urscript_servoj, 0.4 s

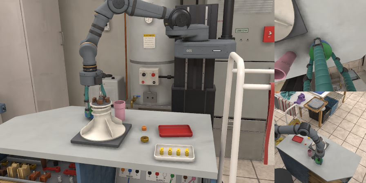R joints 32 32 68 85 -8 32 -98, 376 -458 30, 0 0 -100, 44 -90 0, 84. Torso joints 882. Camera 1385 13 436, -93 -23 -28, -24 97 -2
servoj([0.5627, 0.5515, 1.1789, 1.4837, -0.1455, 0.5592, -1.7046])
rq_move(88)
set_torso([0.882])

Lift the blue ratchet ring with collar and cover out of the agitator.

servoj([0.5636, 0.5496, 1.2148, 1.4663, -0.1381, 0.5327, -1.6969])
rq_move(98)
